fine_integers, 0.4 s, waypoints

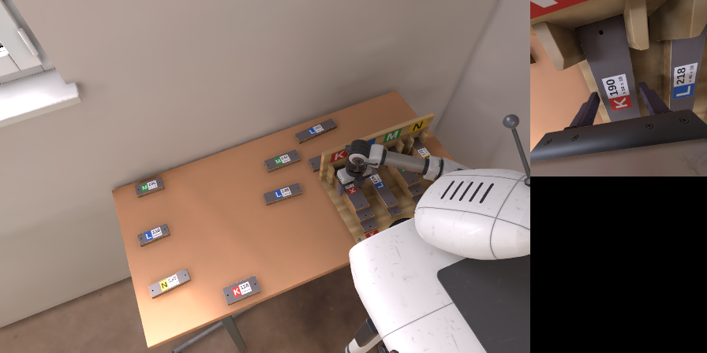R 604 -83 63, 0 0 -100, 0 -100 0, 70. Base. Camera 11 433 1322, 51 -17 -84, -38 -93 -5
60351,-8341,6332,31382,-1,9,7035,0,0,0

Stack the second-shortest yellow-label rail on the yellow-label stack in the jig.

60308,-8351,7402,31385,-130,9,7036,-39,13,0
